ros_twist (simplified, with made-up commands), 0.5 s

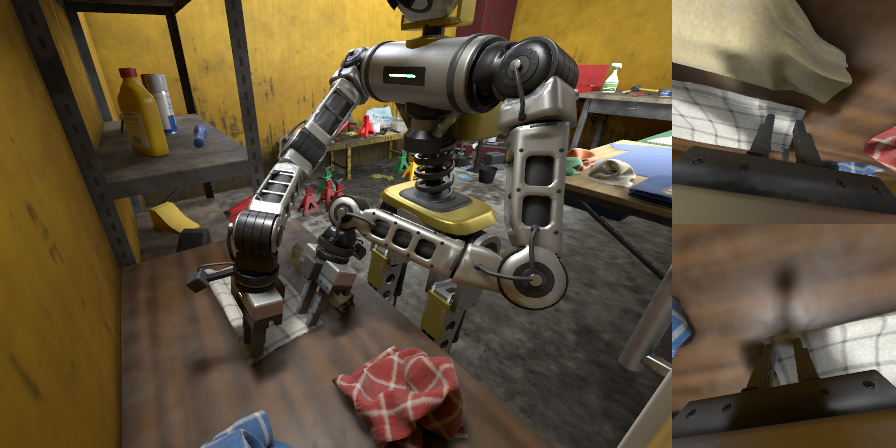R 504 106 840, 18 0 -98, 2 -100 0, 26. L 394 96 842, 47 1 -88, -3 100 0, 27. Base. Camera 580 517 1269, -46 -76 -46, -85 52 -2

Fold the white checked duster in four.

right_twist: {linear: {x: -0.003, y: 0.001, z: 0.000}, angular: {x: 0.00, y: 0.02, z: 0.00}}
right_gripper: {position: 0.026}
left_twist: {linear: {x: -0.002, y: 0.000, z: 0.000}, angular: {x: 0.00, y: 0.00, z: 0.00}}
left_gripper: {position: 0.027}
cmd_vel: {linear: {x: 0.000, y: 0.000}, angular: {z: 0.000}}
